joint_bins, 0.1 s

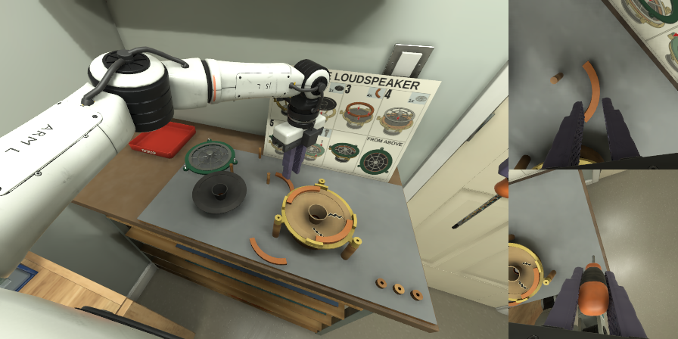R joints 141 51 -117 98 -58 101 71, 416 -287 292, 0 0 -100, -48 -88 0, 29. L joints 97 4 -104 57 -77 83 -77, 560 20 73, 0 0 -100, 78 -62 0, 26. Torso joints 386. Base. Head 15 45. Camera 149 21 477, 68 18 -71, 26 -97 0

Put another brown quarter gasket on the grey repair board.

128 128 128 128 128 128 128 38 135 129 129 136 132 131 164 52 128 128 128 128 128 128
